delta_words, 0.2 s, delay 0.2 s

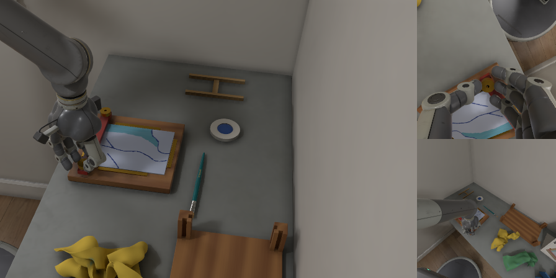R -241 841 785, 0 100 0, -76 0 65, 21, tips 0 -20 174, 30 17 176, 0 24 178, -30 18 176. Base. Camera 905, 4 69 72, 100 -6 0

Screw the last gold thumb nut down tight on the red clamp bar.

R left 2 away 2 cw 46 close 16t500509498i500498500m500489497r500497500 B500500500
